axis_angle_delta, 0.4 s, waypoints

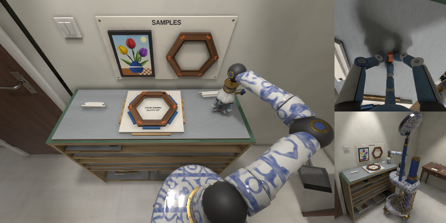R 533 -148 31, 0 0 -100, -95 32 0, 20, tips 0 -18 146, 16 9 147, -15 9 147. Base. Head 0 52. Camera 16 151 662, 62 0 -78, 0 -100 0

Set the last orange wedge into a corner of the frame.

position: -0.1 0.0 -0.2; gripper: 1.0; thumb: 0.0 0.4 0.0; index: -0.5 -0.2 0.0; middle: 0.5 -0.3 0.0
base: 0.0 0.0 0.0
head: -0.2 0.0
